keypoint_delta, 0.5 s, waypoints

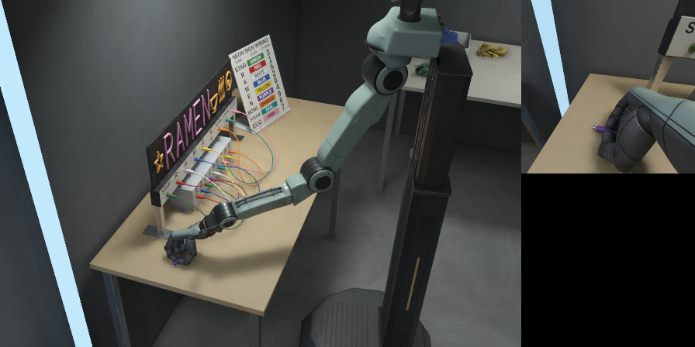R -293 1456 1474, -28 87 -40, -84 -3 54, 0, tips 23 41 128, 25 66 130, 8 52 78, -13 50 71. Base. Camera 2305, 0 59 81, 100 0 0

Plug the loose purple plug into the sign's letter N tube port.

R560476487486501511489501516t500504498i501496498m500500498r500501498 B500500500
